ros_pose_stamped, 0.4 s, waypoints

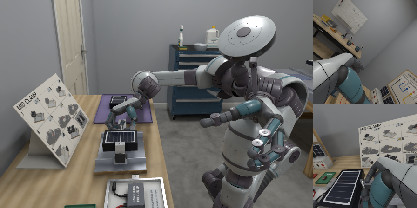R 735 -1 101, 24 64 -73, 93 -36 -2, 9, tips 24 37 133, 26 79 135, 9 54 93. L 637 525 364, 97 7 -24, 7 -100 -1, 119, tips 21 14 152, 30 -130 154, 6 -130 154. Base. Camera 941 859 612, -36 -85 -39, -93 38 3
right_pose: {position: {x: 0.7353, y: -0.0012, z: 0.1014}, orientation: {x: -0.770, y: -0.521, z: -0.299, w: 0.215}}
right_gripper: {position: 0.0089}
right_thumb: {thumb_x: 0.0243, thumb_y: 0.0372, thumb_z: 0.1330}
right_index: {index_x: 0.0263, index_y: 0.0789, index_z: 0.1354}
right_middle: {middle_x: 0.0085, middle_y: 0.0541, middle_z: 0.0927}
left_pose: {position: {x: 0.6375, y: 0.5255, z: 0.3639}, orientation: {x: -0.787, y: -0.023, z: -0.616, w: 0.026}}
left_gripper: {position: 0.1190}
left_thumb: {thumb_x: 0.0215, thumb_y: 0.0136, thumb_z: 0.1519}
left_index: {index_x: 0.0299, index_y: -0.1296, index_z: 0.1536}
left_middle: {middle_x: 0.0058, middle_y: -0.1301, middle_z: 0.1545}
base: {forward: 0.0000, left: 0.0000, turn_left: 0.000}

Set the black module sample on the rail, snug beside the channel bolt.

right_pose: {position: {x: 0.7300, y: -0.0153, z: 0.2133}, orientation: {x: -0.768, y: -0.523, z: -0.302, w: 0.212}}
right_gripper: {position: 0.0093}
right_thumb: {thumb_x: 0.0244, thumb_y: 0.0373, thumb_z: 0.1330}
right_index: {index_x: 0.0263, index_y: 0.0787, index_z: 0.1354}
right_middle: {middle_x: 0.0085, middle_y: 0.0541, middle_z: 0.0928}
left_pose: {position: {x: 0.6340, y: 0.5252, z: 0.4655}, orientation: {x: -0.784, y: -0.020, z: -0.620, w: 0.026}}
left_thumb: {thumb_x: 0.0213, thumb_y: 0.0135, thumb_z: 0.1519}
left_index: {index_x: 0.0299, index_y: -0.1295, index_z: 0.1536}
left_middle: {middle_x: 0.0058, middle_y: -0.1300, middle_z: 0.1545}
base: {forward: 0.0000, left: -0.0002, turn_left: 0.000}
